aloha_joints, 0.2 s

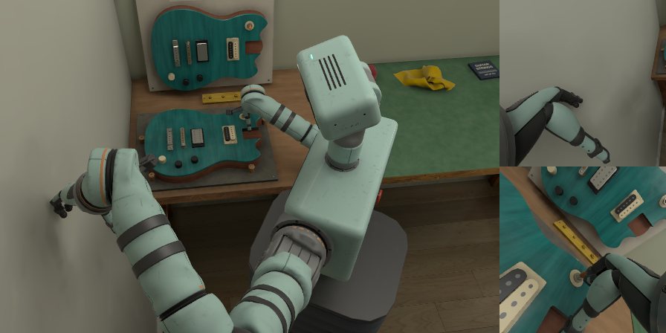R joints 4 22 10 105 26 -110 90, 393 -458 53, 0 -1 -100, 45 -89 1, 42, tips 7 -22 97, 20 32 56, 4 34 54. L joints 17 123 21 108 144 -94 61, 346 344 544, 0 0 -100, -100 0 0, 81, tips 13 10 103, 18 -89 104, 4 -90 105. Torso joints 396. Base. Camera -67 665 1223, 24 -60 -76, -92 -39 2
[0.293, 2.148, 0.372, 1.890, 2.521, -1.640, 1.056, 1.00, 0.013, 0.010, 0.103, 0.018, -0.089, 0.104, 0.004, -0.090, 0.105, 0.069, 0.377, 0.173, 1.841, 0.448, -1.923, 1.571, 0.53, 0.007, -0.022, 0.097, 0.020, 0.032, 0.056, 0.004, 0.034, 0.054, 0.396, 0.000, 0.000, 0.000]

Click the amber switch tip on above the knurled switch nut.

[0.289, 2.151, 0.373, 1.889, 2.521, -1.637, 1.054, 1.00, 0.013, 0.010, 0.103, 0.018, -0.089, 0.104, 0.003, -0.090, 0.105, 0.069, 0.376, 0.170, 1.832, 0.449, -1.917, 1.570, 0.52, 0.006, -0.023, 0.098, 0.021, 0.030, 0.054, 0.004, 0.034, 0.053, 0.395, 0.000, 0.000, 0.000]
